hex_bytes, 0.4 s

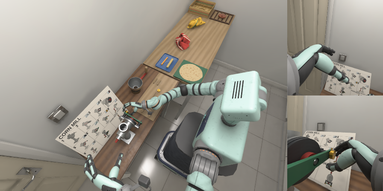R -115 823 355, -68 55 -47, -73 -51 45, 37, tips 13 14 104, 18 65 105, 3 63 105. L -125 469 44, -20 50 84, 97 22 10, 81, tips 13 10 103, 18 -89 104, 3 -89 105. Base. Camera 982, 0 86 51, 100 0 0

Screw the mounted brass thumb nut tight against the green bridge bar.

85D80D7A055880D4E889B80080080080D81280080482980580981B7ED800800800000800800800800800800800800800800800800
